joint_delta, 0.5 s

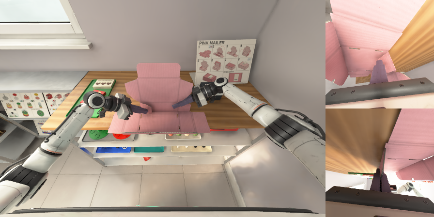R joints 61 26 -62 48 122 -74 97, 579 -69 902, -5 86 -51, -100 0 10, 3. L joints 29 32 -29 100 64 -68 146, 545 98 893, 37 -62 -69, 89 45 7, 0. Torso joints 389. Base. Head 0 48. Camera 149 0 1356, 67 0 -74, 0 -100 0

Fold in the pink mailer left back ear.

R500501499503498503499498 L532540520426652421323500 B500500500 E500500
